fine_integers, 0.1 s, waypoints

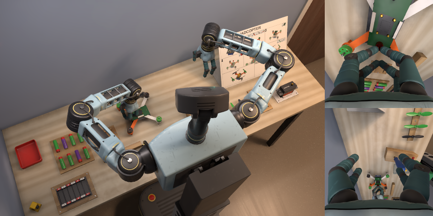R 422 -281 269, 0 0 -100, -100 1 0, 85, tips 19 -51 131, 19 50 131, -19 51 131, -19 -50 131. L 433 112 67, -3 15 -99, -97 -23 0, 2, tips 18 10 129, 19 -8 129, -19 -5 129, -19 6 129. Base. Camera -276 320 1477, 42 -24 -88, -44 -90 3
42163,-28121,26938,-22104,22292,25,8534,1859,-5106,13105,1857,5049,13116,-1857,5061,13137,-1857,-5043,13124,43265,11171,6652,-23769,18869,1842,215,1808,994,12873,1857,-841,12874,-1857,-460,12876,-1857,597,12861,0,0,0

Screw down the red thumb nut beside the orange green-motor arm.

42334,-28184,26900,-22117,22304,30,8546,1858,-5092,13106,1857,5126,13106,-1857,5143,13123,-1857,-5060,13122,43584,11325,5522,-21553,21074,1923,0,1903,-353,12273,1857,1363,11725,-1857,1481,11677,-1857,-1349,11713,49,-45,-5
